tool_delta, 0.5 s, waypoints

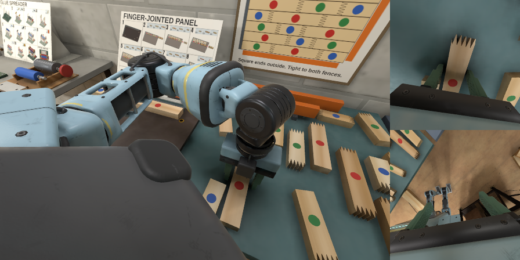R 307 83 -248, 0 100 0, 54 0 -84, 110. L 113 375 217, 0 100 -1, 92 -1 -40, 55. Base. Head 57 44. Camera 1241, 0 69 72, 100 0 0

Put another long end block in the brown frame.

R500500500 L500500500500500500477 B500500500
